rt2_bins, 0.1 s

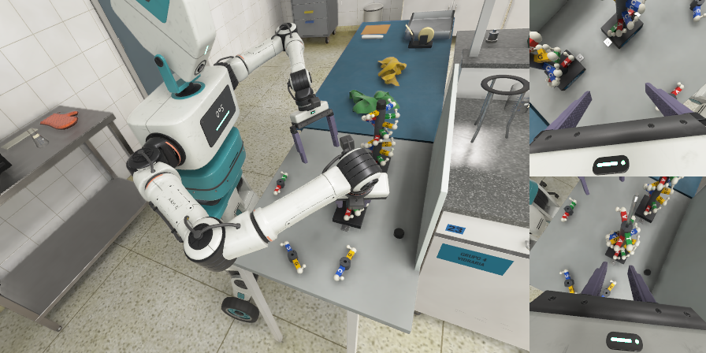R 538 -141 186, -7 45 -89, 99 17 0, 49. L 405 145 110, 23 -23 -95, -71 -71 0, 128. Base. Camera 575 -639 780, -34 65 -68, 94 29 -20

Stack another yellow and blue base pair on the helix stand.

0 127 117 115 128 129 115 158 128 128 128 128 128 128 1 128 128 128
